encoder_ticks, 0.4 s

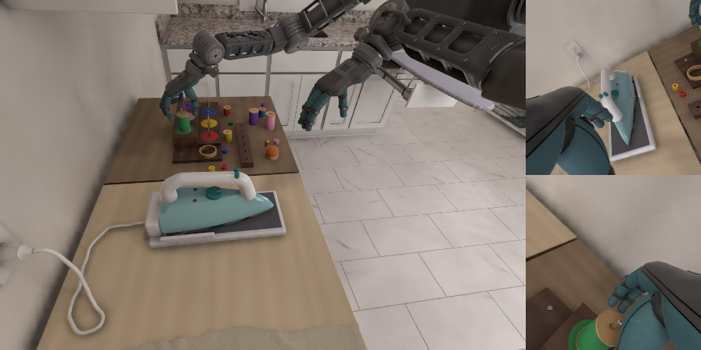R joints 36 31 -33 76 25 -62 27, 673 -304 117, 0 -2 -100, 100 -8 0, 63, tips 15 7 125, 24 85 126, 7 86 126, -10 41 62. L joints 78 39 -94 136 38 -93 96, 395 60 254, 0 0 -100, -100 0 0, 96, tips 15 12 123, 21 -106 124, 4 -106 125, -13 -107 122. Torso joints 549. Base. Camera 778 494 567, -34 -65 -68, -91 42 6
2454,2402,1674,2912,2332,1346,2356,63,15,7,125,24,85,126,7,86,126,-10,41,62,2936,2492,980,3593,2485,989,3146,96,15,12,123,21,-106,124,4,-106,125,-13,-107,122,549,0,0,2048

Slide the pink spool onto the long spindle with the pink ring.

2439,2439,1696,3016,2347,1273,2374,64,15,7,125,24,86,125,7,87,126,-10,40,66,2936,2492,980,3594,2485,989,3146,96,15,12,123,21,-106,124,4,-106,125,-13,-107,122,549,0,0,2048
